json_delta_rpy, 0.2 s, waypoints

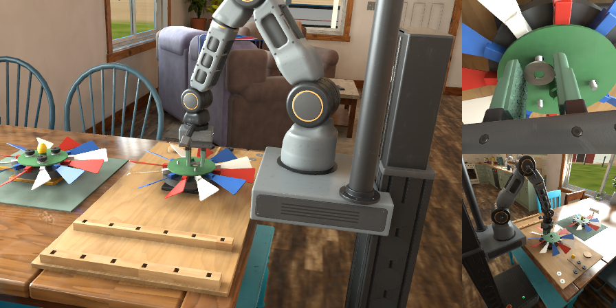R 383 -87 868, 1 0 -100, 99 16 1, 29. Base. Camera 78 1111 1353, 15 -92 -35, -98 -18 4

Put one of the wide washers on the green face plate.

{"arm": {"position": {"x": 0.0, "y": 0.0, "z": -2.1}, "grip": 0.25}}
